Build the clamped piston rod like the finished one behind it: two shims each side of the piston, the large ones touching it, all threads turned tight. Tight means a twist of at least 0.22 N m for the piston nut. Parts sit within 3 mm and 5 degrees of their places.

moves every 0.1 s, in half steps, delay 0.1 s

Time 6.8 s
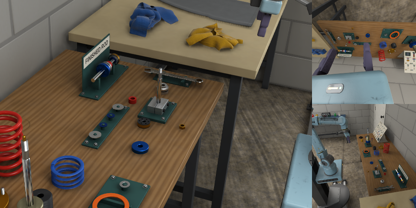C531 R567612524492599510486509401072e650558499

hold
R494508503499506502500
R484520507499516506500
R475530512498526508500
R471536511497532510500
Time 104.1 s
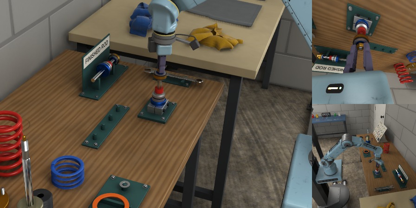C531 R515675594500600499504499400016e584585575

R487502507502612501500
R488502509502610501500
R490502510502608501500
R492502514502612501500
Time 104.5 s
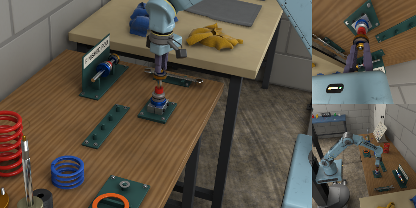C531 R514676594500600500428500431016e580584569

R494502515500614500500
R497502514500614500500
R499502515502616501500e484500480
R501502514502616501500
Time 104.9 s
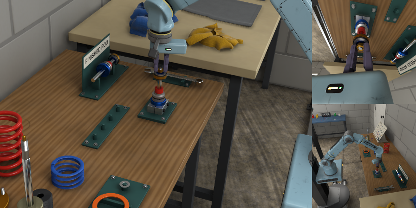C531 R513676596500600499400500510016e575584563

R504502514502618501500
R507502513502616501500
R508502511500618500500
R510502508500616500500
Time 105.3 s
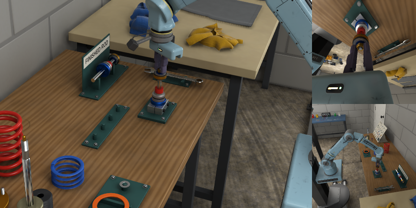C531 R514676597500600499454500589016e571584556

R511502506501616498500
R510502503501616498500e484504471
R509502500501616498500
R507502499500600500500
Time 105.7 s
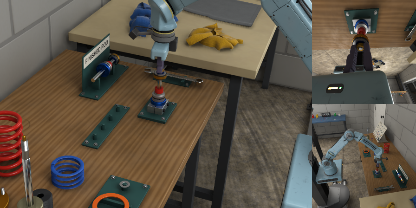C531 R515676598500600499530501595016e568584551

R505502498500576500500
R503502499500544500500
hold
hold
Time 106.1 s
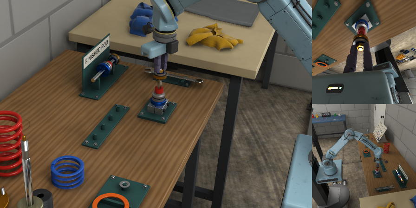C531 R516676597500600499570501571016e565585546

R502502501501500498510
hold
R500500500500500500500
hold
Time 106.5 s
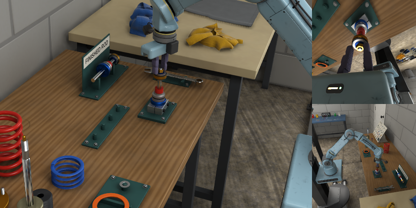C531 R516676598501600500570500571026e565585546

R500500500500496500500
R500500504500474500500
R500498509500444500500
R497498510500416500500
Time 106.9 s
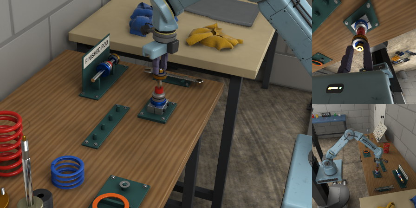C531 R516676598500600500559500580026e565585546

R490500506500396500500
R486500504500386500500e520498538
R488498500500382500500e520498538
R489498499500384500500e517500532
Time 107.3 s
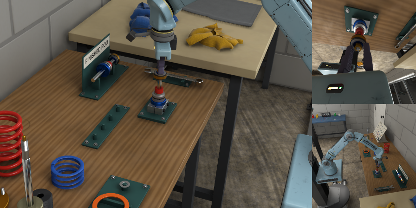C531 R514676599500600500485500599026e569584554

R488500493500382500500e516502529
R490500492501384498500e514502528
R491500491501382498500
R495500488500386500500
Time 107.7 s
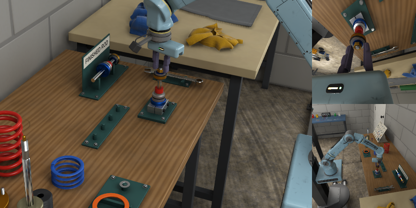C531 R512675598500600500413500550026e573584560

R498500487500386500500
R500500488500382500500
R502502488500384500500
R506500489501386498500
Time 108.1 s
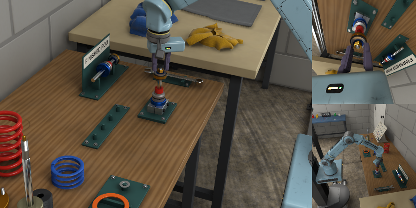C531 R512676595500600500406500465026e576584565

R508498490501384498500
R509500491500384500500e524502531
R512502495500390500500e526504532
R511500497500392500500e523504529
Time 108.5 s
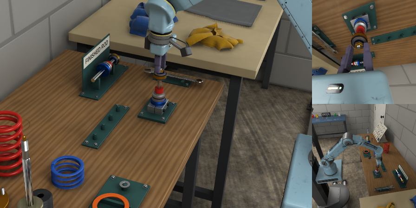C531 R513675593500600500466500406026e581584571

R510500499500388500500
R512500502500392500500
R511500504501392498500
R511500506501394498500
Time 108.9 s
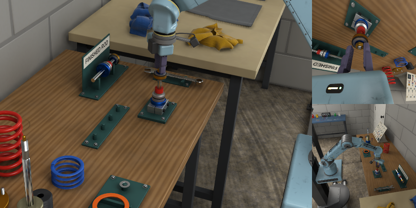C531 R516675593500600500547500412026e585585577

R508500507500394500500
R507500508500396500500e518516533
R505502512500398500500
R503502511500396500500
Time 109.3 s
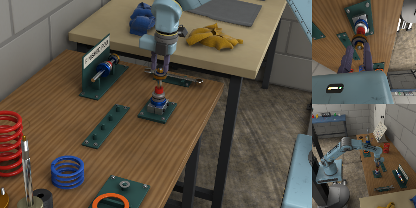C531 R517675595500600500596500473026e589588583

R500502509498396499500e519540552
R499500511498392499500e527564576
R495502513500406500500e517556560
R491502504502424501474e505538532
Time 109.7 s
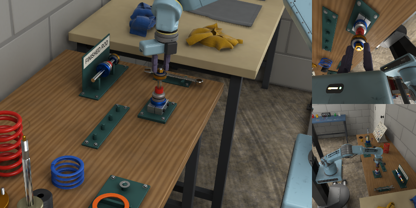C531 R517675597500600499587500549026e594596594

R492502498500454500500e498520512
hold
hold
hold
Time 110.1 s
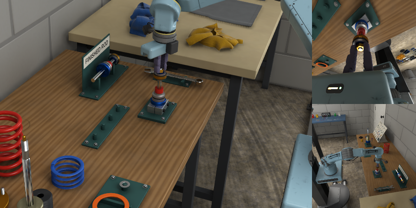C531 R516676597500600500570500571017e594601598

hold
hold
hold
R503500499500530500500
R504500497500564500500
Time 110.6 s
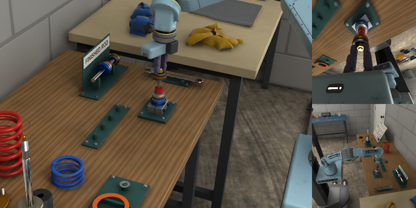C531 R516676597500600500572500570016e594601598

R503500495500590500500e489460462
R502500492500604500500e474436431
R499500493500606500500e472442430
R497500494500604500500
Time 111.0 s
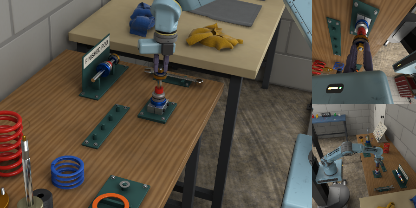C531 R517676596500600499600500508016e592594590

R495500493500604500500
R494500494500606500500
R491500495500606500500
R490500497501604498500
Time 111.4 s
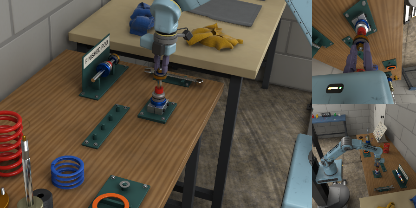C531 R517676594500600499575500434016e588588582

R488500498501606498500e481494476
R486500501502610501500
R486500504502610501500
R485500506502612501500
